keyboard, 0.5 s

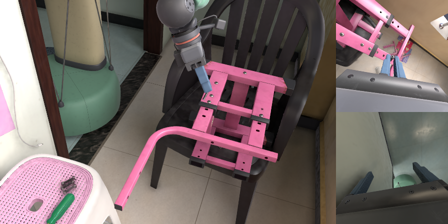R -691 382 601, 0 100 0, -95 0 32, 110. L 126 518 688, 44 86 -25, -6 -25 -97, 10. Camera 1277, 3 66 75, 100 -5 0

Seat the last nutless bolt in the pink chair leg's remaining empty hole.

L> d105 f14 w27 i6 e12 l15 x10
